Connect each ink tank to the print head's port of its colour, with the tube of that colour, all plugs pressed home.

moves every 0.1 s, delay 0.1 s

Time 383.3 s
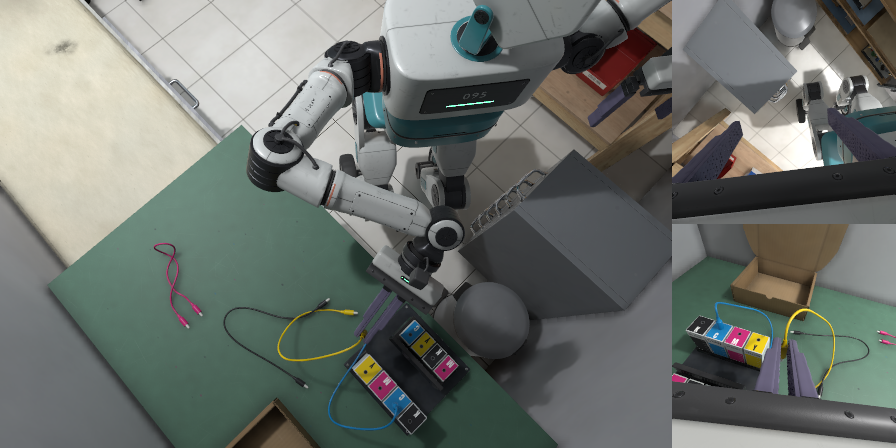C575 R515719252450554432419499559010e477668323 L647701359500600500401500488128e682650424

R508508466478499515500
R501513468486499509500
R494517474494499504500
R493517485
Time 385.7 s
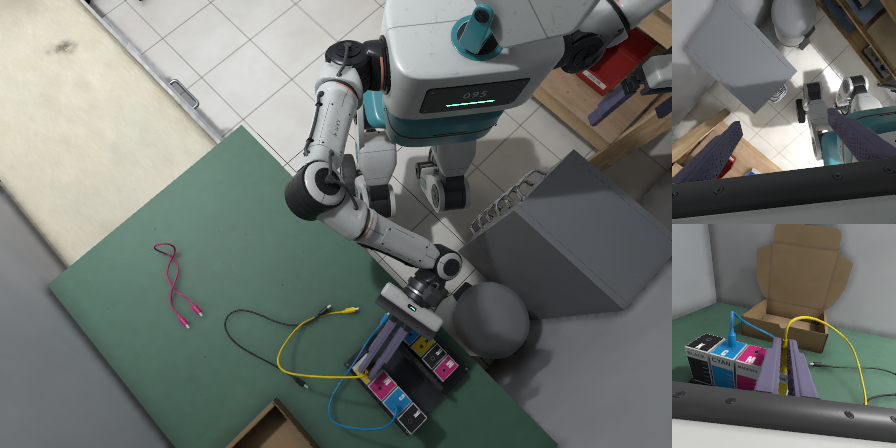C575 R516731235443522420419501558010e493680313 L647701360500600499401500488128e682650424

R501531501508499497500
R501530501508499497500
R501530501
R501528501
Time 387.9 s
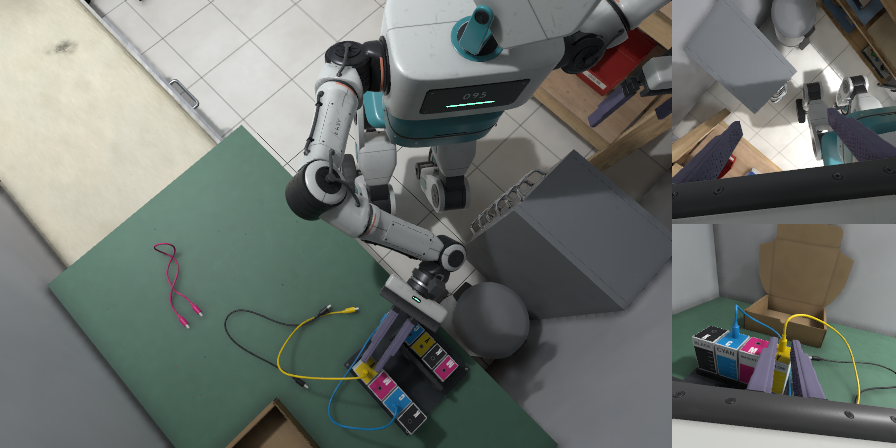C575 R519730241444525421418500557020e493678314 L647701359500600500401500488128e682650424

R466484522515508489500
R455493515519513485503e459489521
R456499511520517482500e467495518
R460502510518519481500e476501512
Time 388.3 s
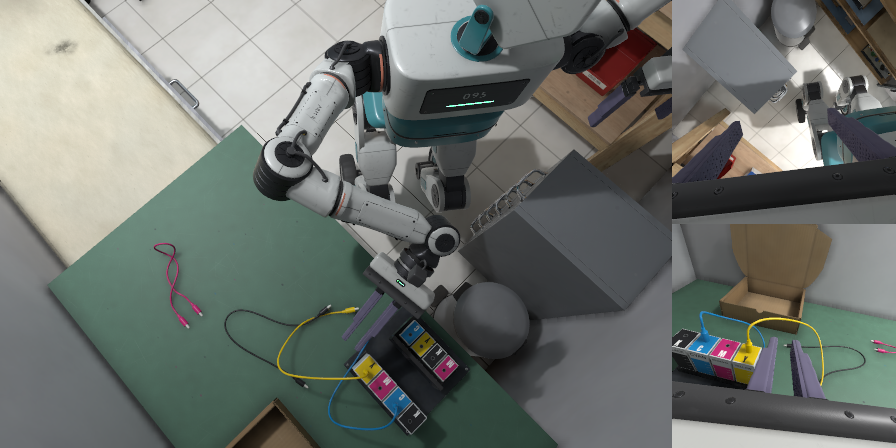C575 R504723252442553439428500569021e475671323 L647701359500600500401500488128e682650424

R462503509516521480500e482504508
R463504508514523480500e486506506
R464504507512523480500e487508505
R466504507509522480500e486508506
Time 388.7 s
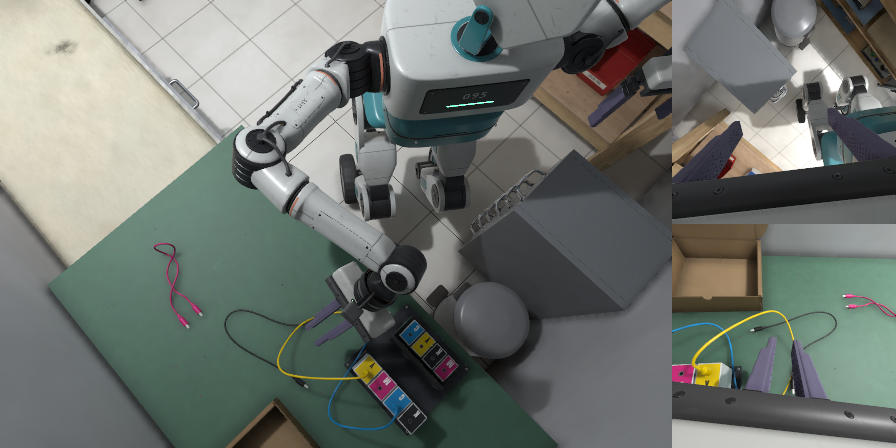C575 R487724255449582473454500589023e468673326 L647701359500600500401500488128e682650424

R467503507507521480500e486507507
R468503506505520480500e485507509
R468503506504520480500
R469503506502519480500
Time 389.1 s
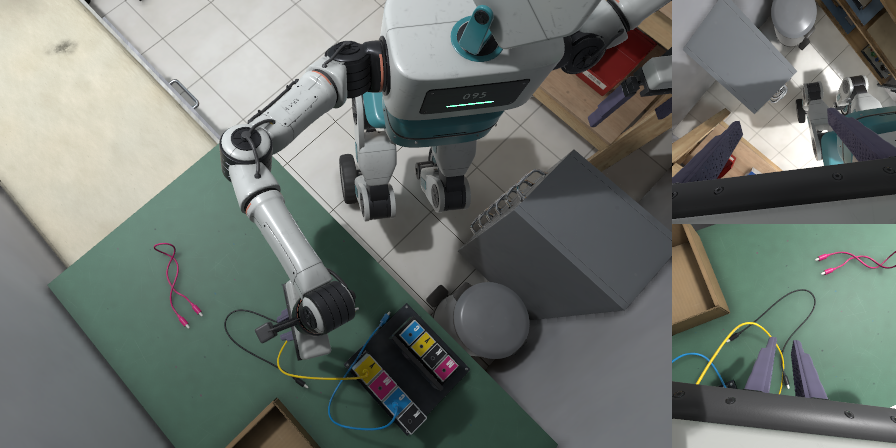C575 R473725258473596496485500599023e461677329 L647701359500600500401500488128e682650424

R469503506500519480500
R469504507498519481500
R468506507497520482500
R466508507496522483500
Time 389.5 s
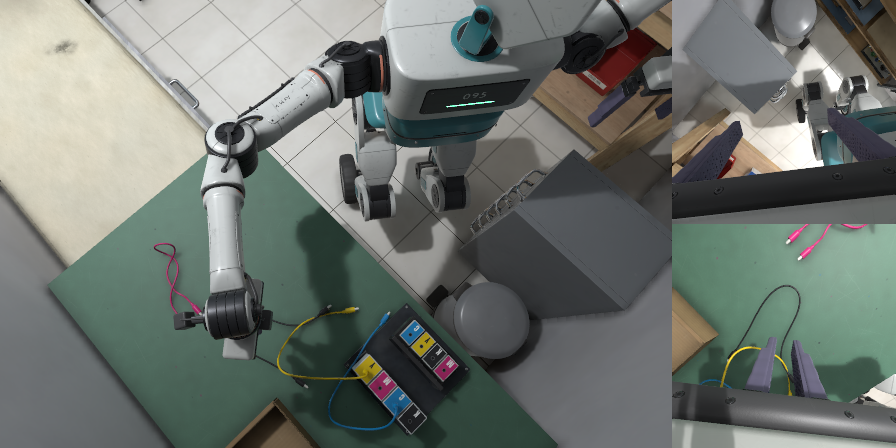C575 R459727262504600499515501599023e453681335 L647701359500600500401500488128e682650424

R462511507496525485500
R457517508496527489500
R453524509497529495500
R454527510498525499500
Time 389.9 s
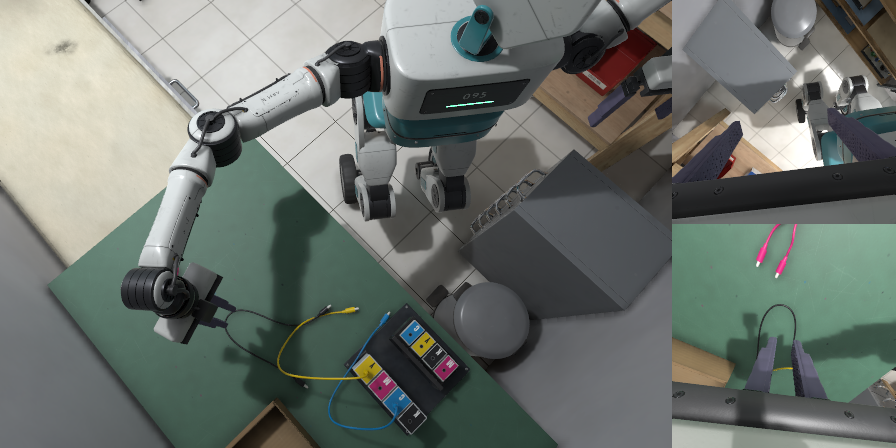C575 R441733265521597487553500585023e443688345 L647701359500600500401500488128e682650424

R459529509499518500500
R466526507500511500500
R475520505
R485512503500501501500
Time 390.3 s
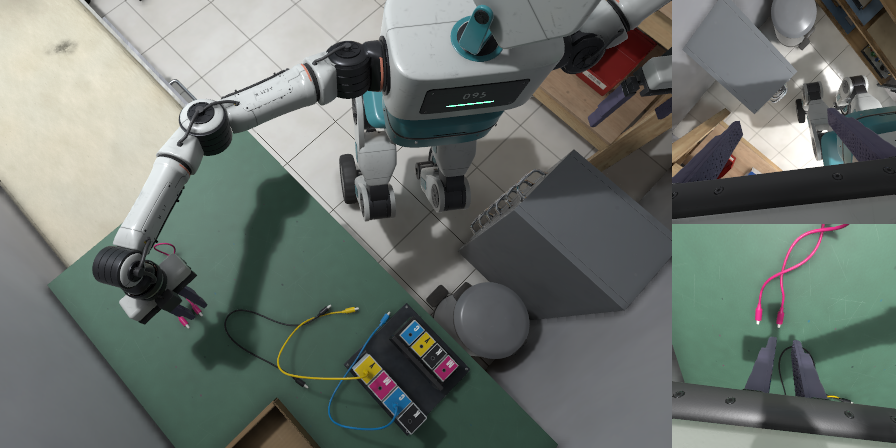C575 R424745269518597482572500570023e440693349 L647701359500600500401500488128e682650424

hold
R499501500
hold
hold
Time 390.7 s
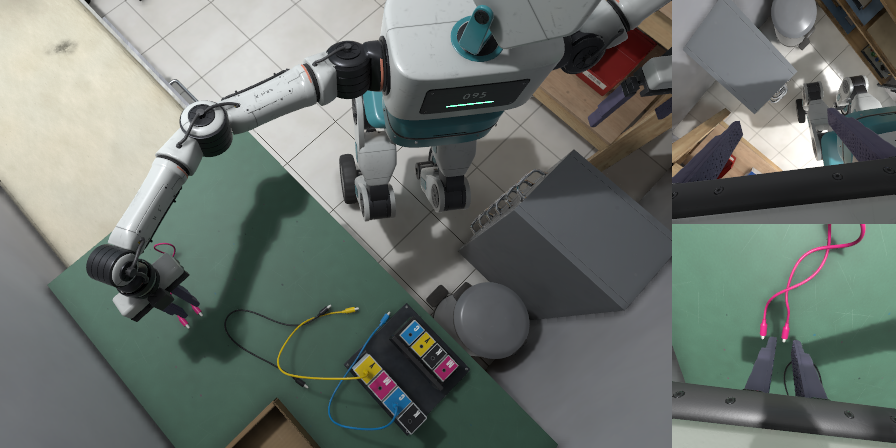C575 R421747269518597481572500569023e440693349 L647701359500600500401500488128e682650424

R500508501
R500517501
R499522501500501500500
R500522501
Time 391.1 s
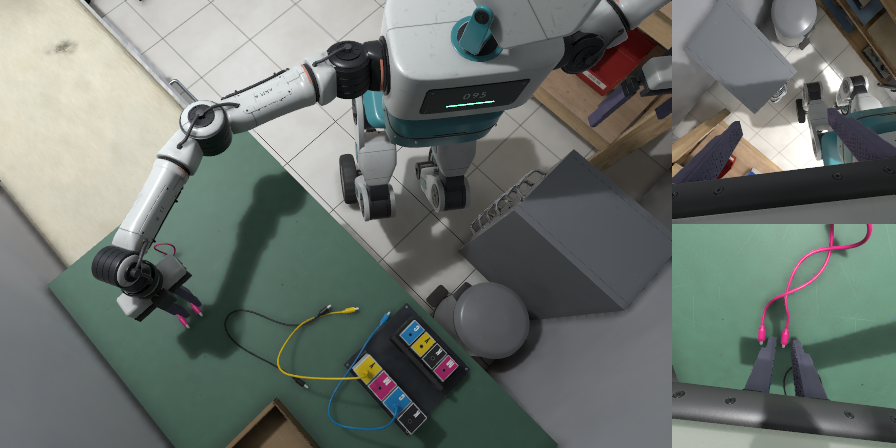C575 R421754270517597481572500569023e440695351 L647701359500600500401500488128e682650424

R500517501
R500511500
hold
hold
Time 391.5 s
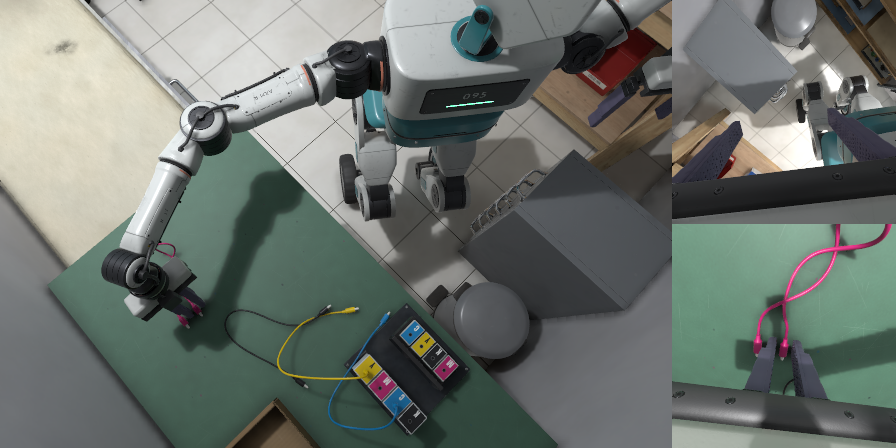C575 R421759270517597481573500569023e439697351 L647701359500600500401500488128e682650424

R500501500500500500477
hold
hold
hold
hold
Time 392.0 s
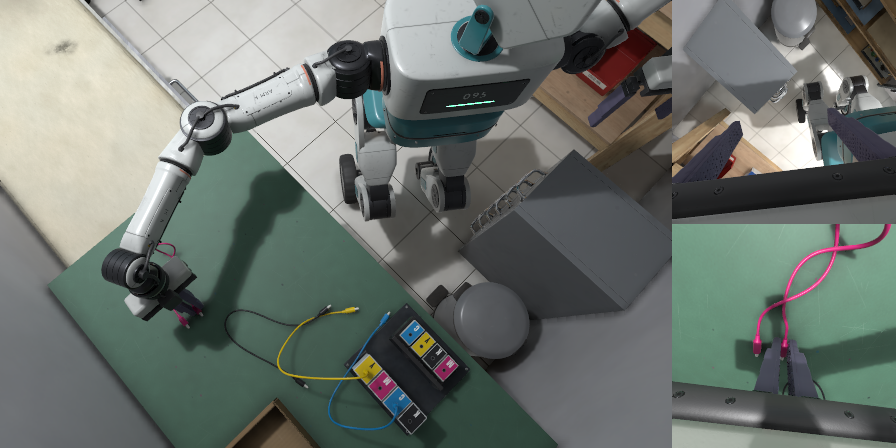C575 R421759270517597481573500569010e439697351 L647701359500600500401500488128e682650424

hold
hold
hold
R501490499
R503477497501499501500
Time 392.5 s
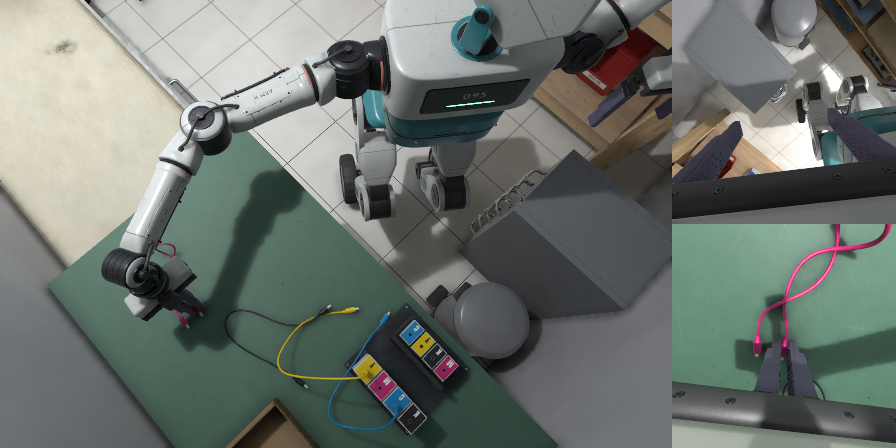C575 R421758270517597481573500569010e439697351 L647701359500600500401500488128e682650424

R508463495503493502500
R512456494505487505500
R515457496507479510500e522474473
R515460498509472515500
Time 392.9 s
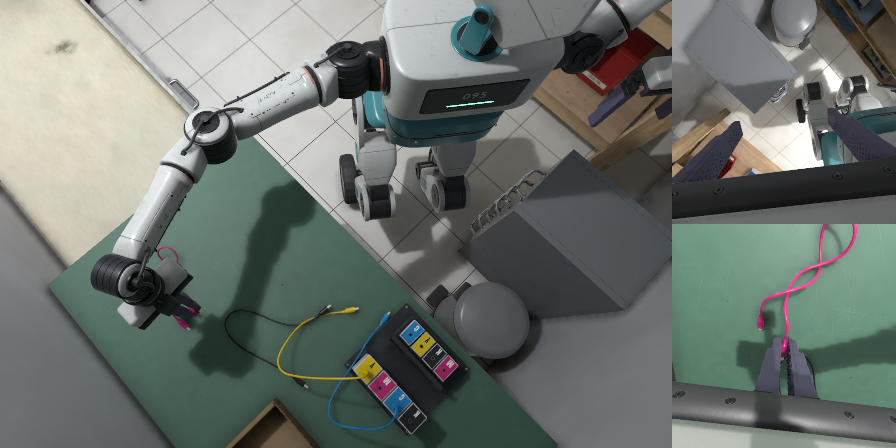C575 R425742268514598488562500579009e443691345 L647701359500600500401500488128e682650424

R511462495509469519500
R508466491508470521500
R505468485506470522500
R505467480503470522500
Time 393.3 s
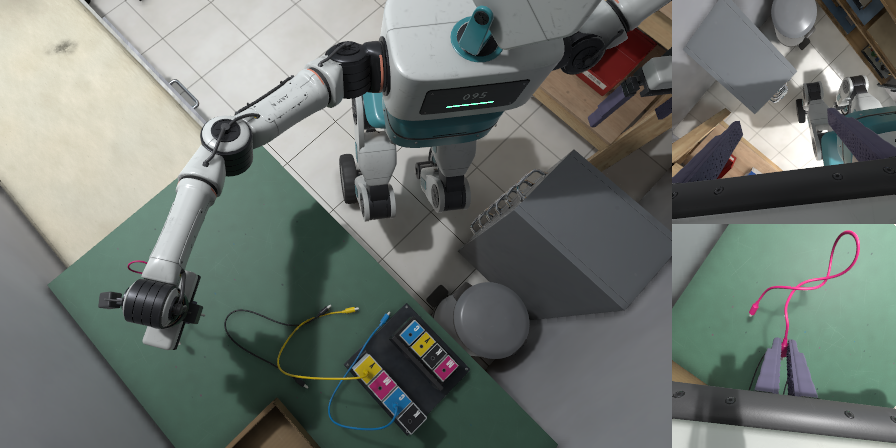C575 R430724264482598502513501599009e456678333 L647701359500600500401500488128e682650424

R507467482500470522500
R510468487497470522500
R513469493495471520500
R516470496493472519500
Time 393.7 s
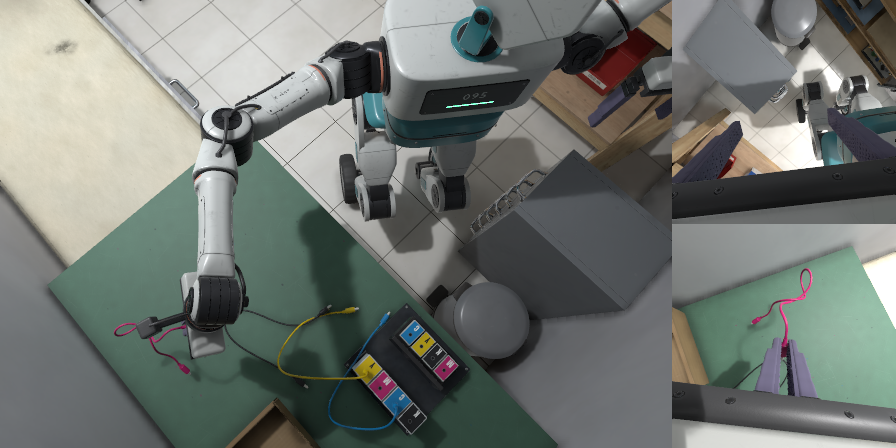C575 R433711258455588487472500596009e455674336 L647701359500600500401500488128e682650424

R518470499490472519500
R519469501488472519500
R522464503486474519500
R525458505483479518500e482509528
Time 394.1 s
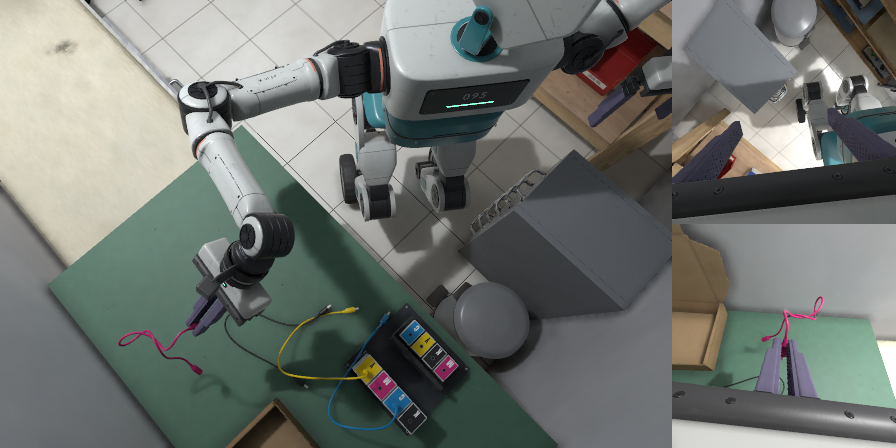C575 R441696258444567451435500576009e445676349 L647701359500600500401500488128e682650424

R526456507486488513500
R524458508492495508500
R519466505497499504500
R512476504
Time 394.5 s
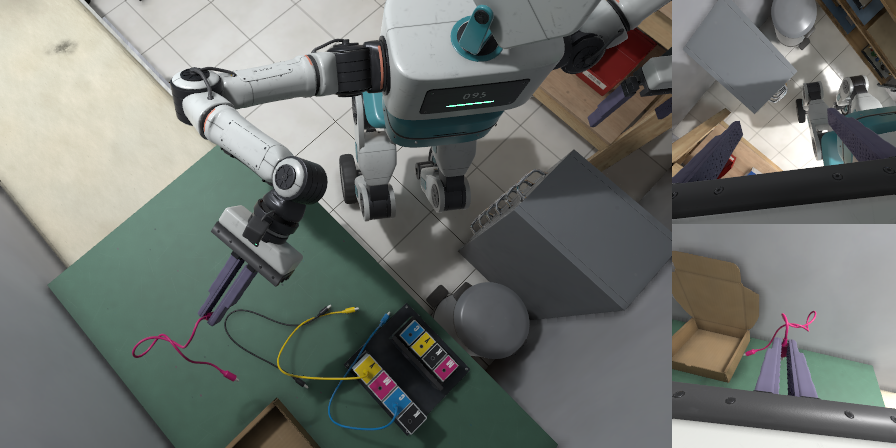C575 R453676261443546432423500564009e442674355 L647701359500600500401500488128e682650424

R506488502
hold
hold
hold
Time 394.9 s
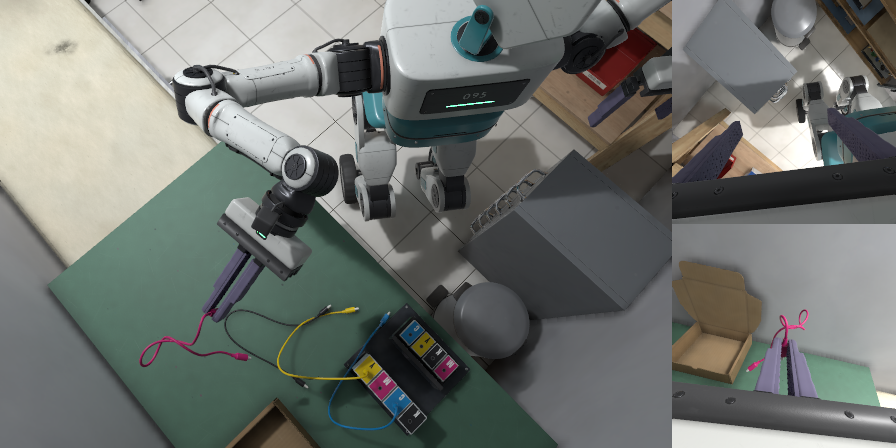C575 R454673261443546432423500564009e443672354 L647701359500600500401500488128e682650424

hold
hold
hold
hold
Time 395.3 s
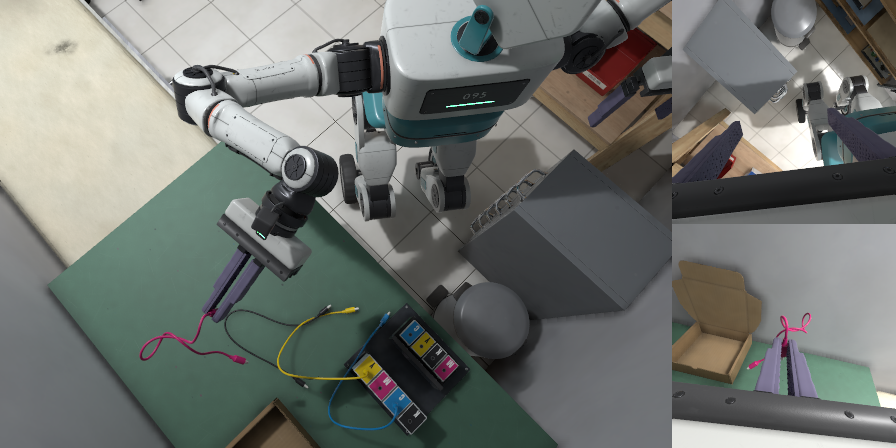C575 R454673261443546432423500564009e443672354 L647701359500600500401500488128e682650424

hold
hold
hold
hold
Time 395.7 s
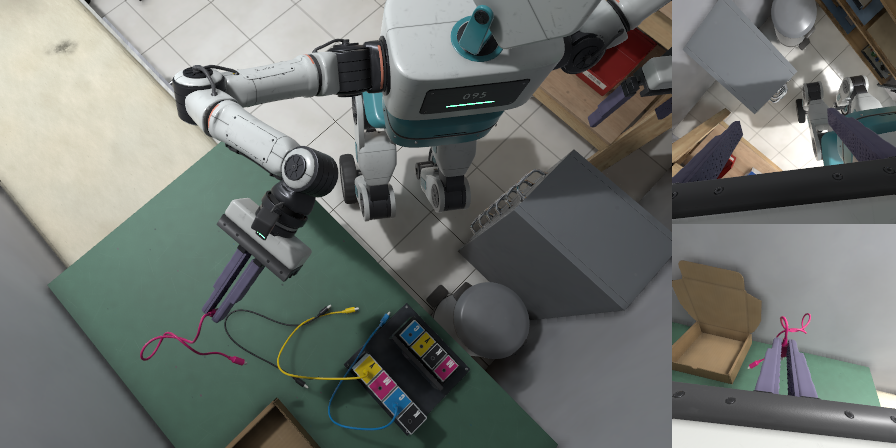C575 R454673261443546432423500564009e443672354 L647701359500600500401500488128e682650424

hold
hold
hold
hold
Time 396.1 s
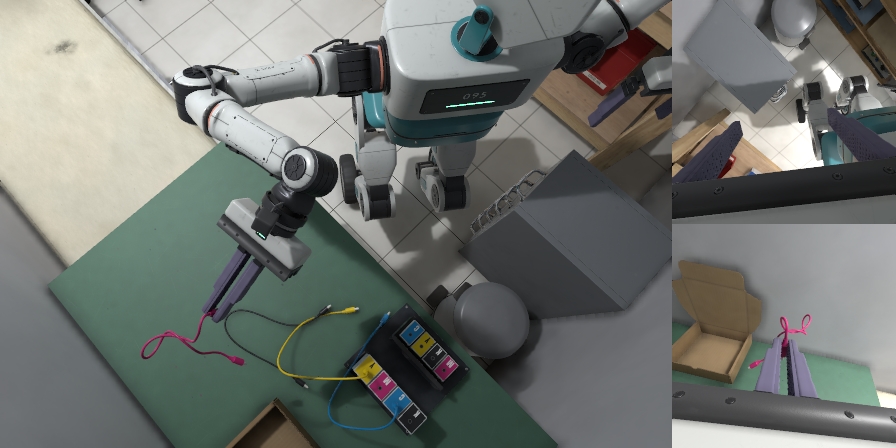C575 R454673261443546432423500564009e443672354 L647701359500600500401500488128e682650424

hold
R507508502500499500500
R515519504500497499500
R523530504502493499500
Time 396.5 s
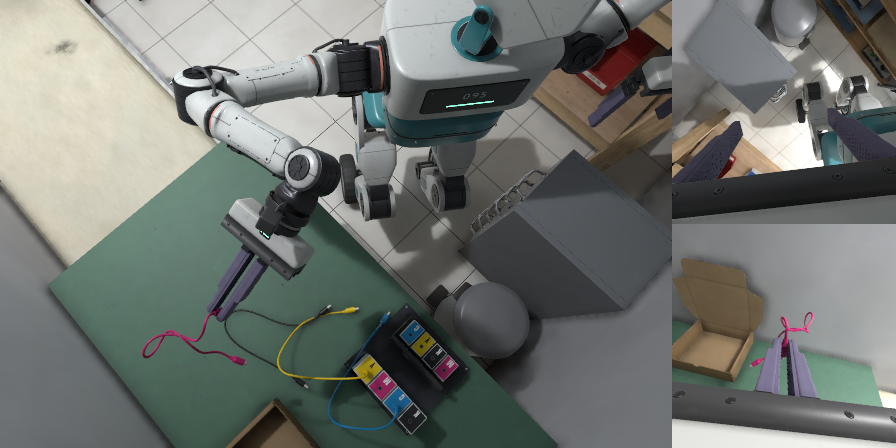C575 R458677262445546431422500563009e443674355 L647701359500600500401500488128e682650424

R530538505505488498500
R535543506507483498500e491514509
R536544506508479498500e490516512
R538545504509477498500
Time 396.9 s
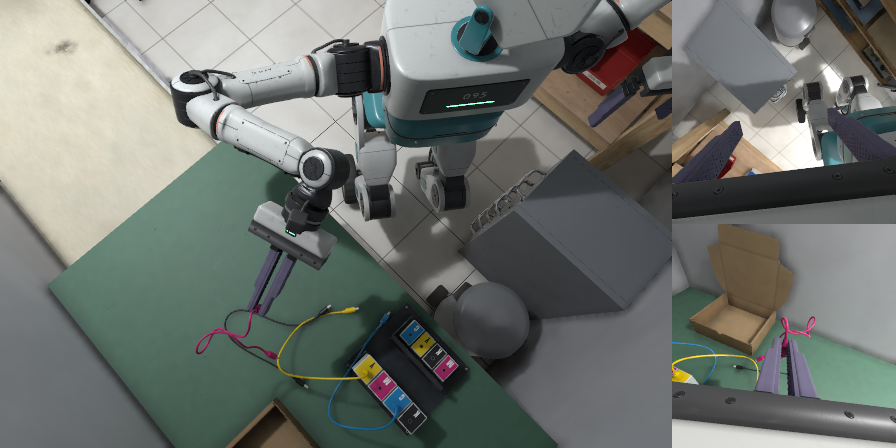C575 R472695265463554424409497542009e439680358 L647701359500600500401500488128e682650424

R539545502509478498500
R541542498508482499500
R542538492506486499500
R542530482502496499500e519483470
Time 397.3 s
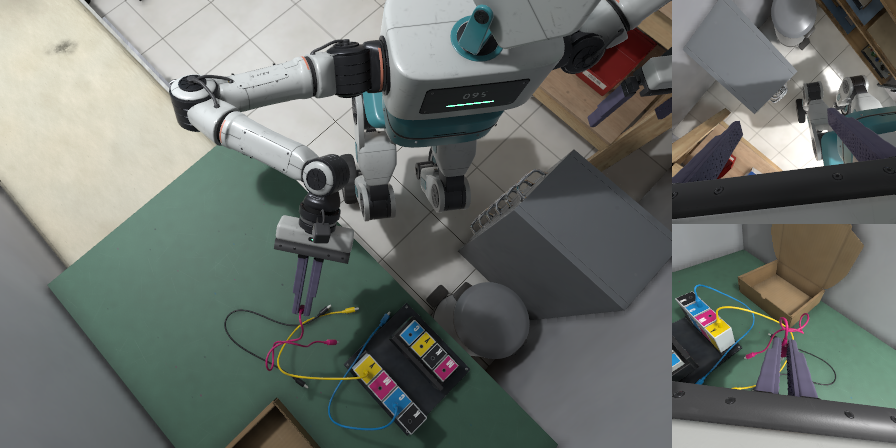C575 R488712264484563424402495517009e438684358 L647701359500600500401500488128e682650424

R539520473499506500500
R532508468497516501500
R524499467494523501500
R520493467492525501500
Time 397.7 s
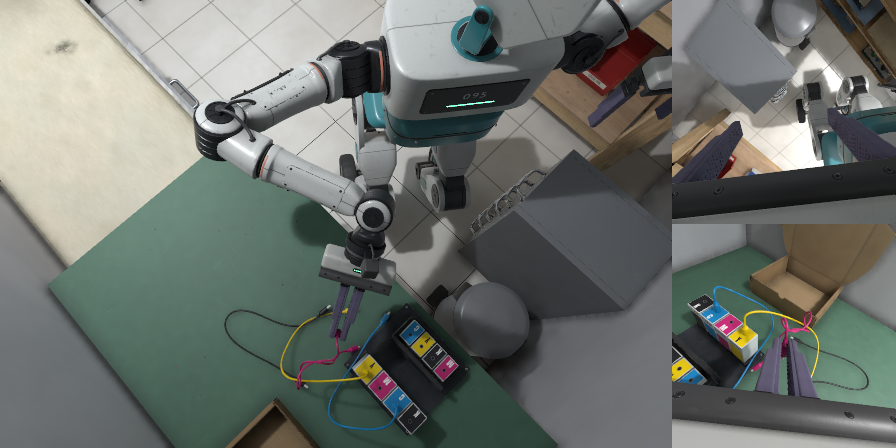C575 R505719250469560427407495536009e459672333 L647701359500600500401500488128e682650424

R520491468491524502500e568488459
R522491466489521505500e571495465
R524493466487517508500e570505471
R524502473484511510500
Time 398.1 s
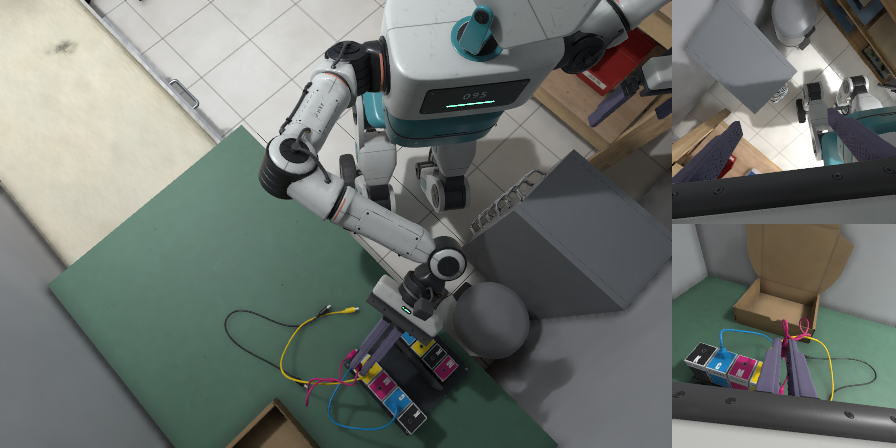C575 R515716235442546433424498565009e490670317 L647701359500600500401500488128e682650424

R521511481483505512500
R517519486488501509500
R512523490494500505500
R507521494
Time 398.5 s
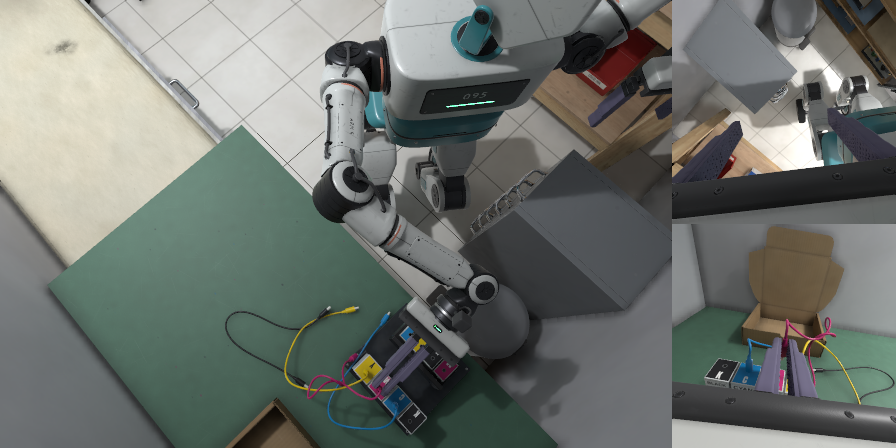C575 R522724228433525430428500569009e507680311 L647701359500600500401500488128e682650424

R503515497
R500508499
hold
hold
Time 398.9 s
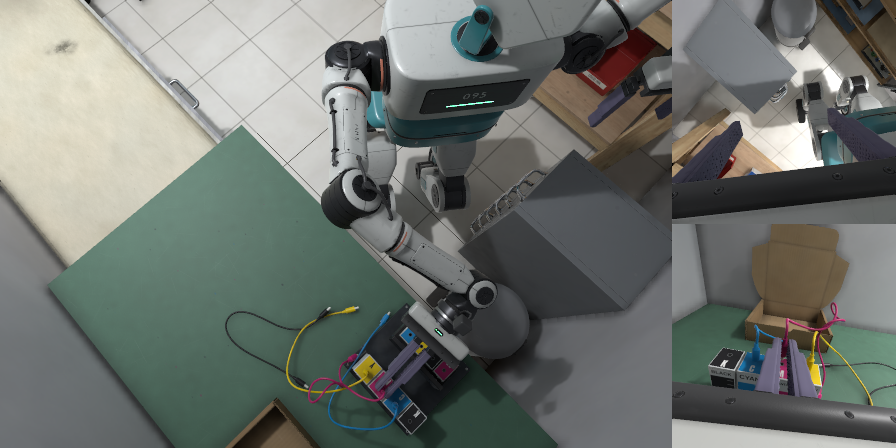C575 R523728227433525430427500569009e508683311 L647701359500600500401500488128e682650424

hold
R500501501
R501503501
R501505501
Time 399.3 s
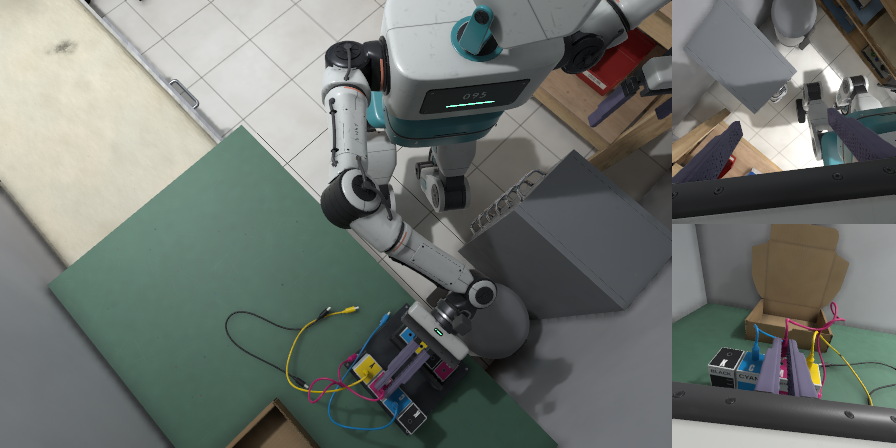C575 R523728228434525430427500569009e508683311 L647701359500600500401500488128e682650424

R500507500
R500509500501500499500
R500510500
R501509500
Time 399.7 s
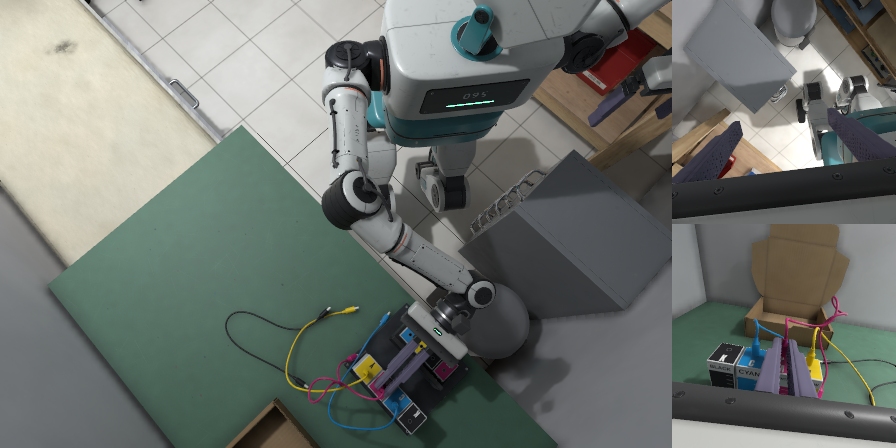C575 R523730228433525430428500569009e509684310 L647701359500600500401500488128e682650424

R501508500502500499500
hold
hold
R501514500503499498500
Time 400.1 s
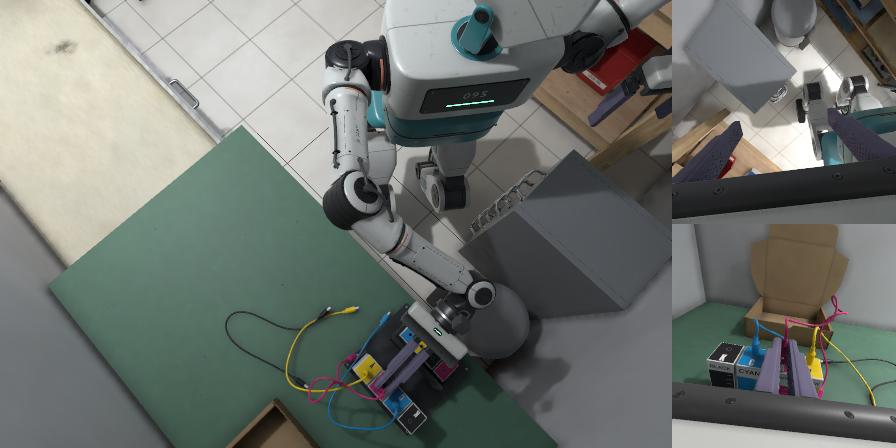C575 R523731228433525430428500569010e509685310 L647701359500600500401500488128e682650424

R501519501504499497500
R501523501505500496500
R501527501506500496500
R502530501507499496500
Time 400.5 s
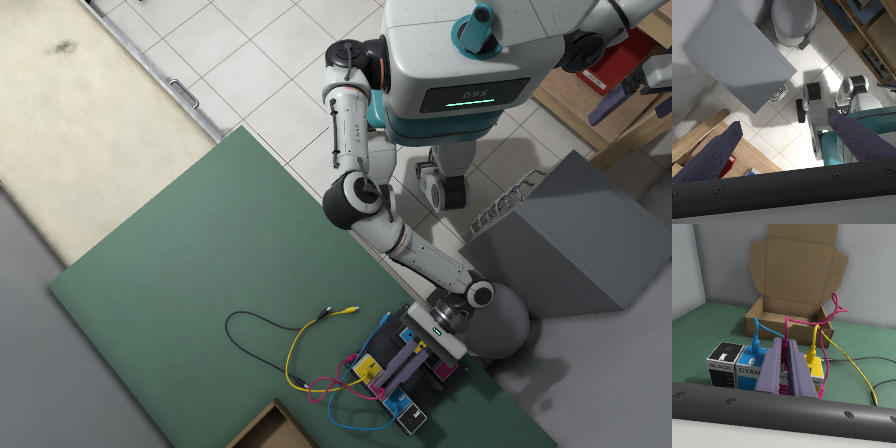C575 R523732228433525430428502570010e509686310 L647701360500600499401500488128e682650424

R502532501508499496500
hold
R502528501
R501520501506499497500
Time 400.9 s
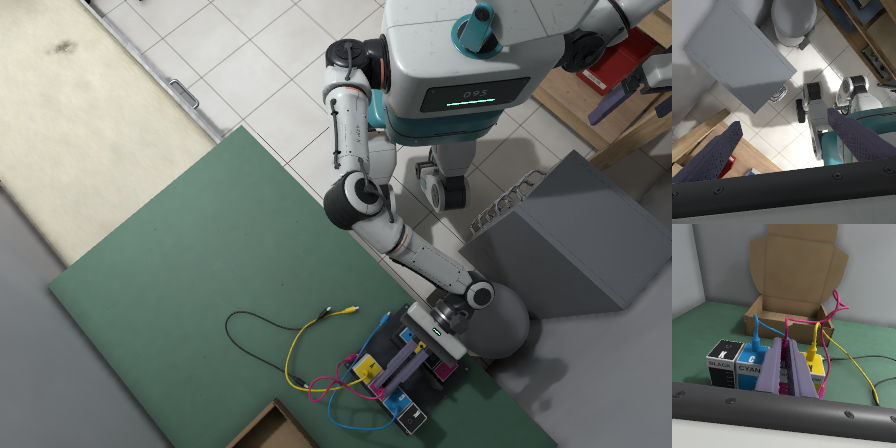C575 R523732228433525430428502570010e509687310 L647701360500600499401500488128e682650424

R501512500505499498500
R501506500504499499500
R501502500502499500500
R501501500
